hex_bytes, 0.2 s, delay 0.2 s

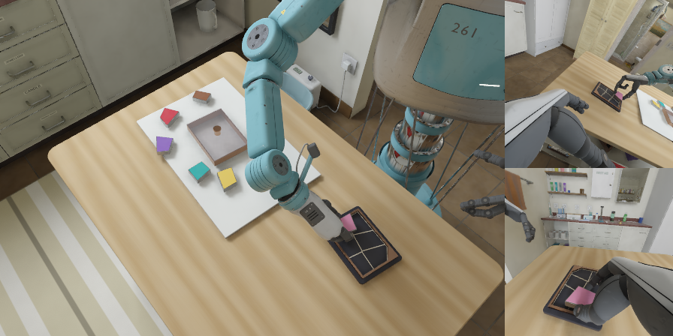R 188 801 402, 54 80 25, 42 0 -91, 19, tips 16 23 124, 15 69 126, 6 45 64. L 453 728 470, -73 49 48, 33 -36 87, 96, tips 15 12 123, 21 -106 124, 4 -106 125. Base. Camera 1667, 0 82 57, 100 0 0

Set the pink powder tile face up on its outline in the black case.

7EE8057FD800800800F6B800800800800800800800800800800800800800800800000800800800800800800800800800800800800
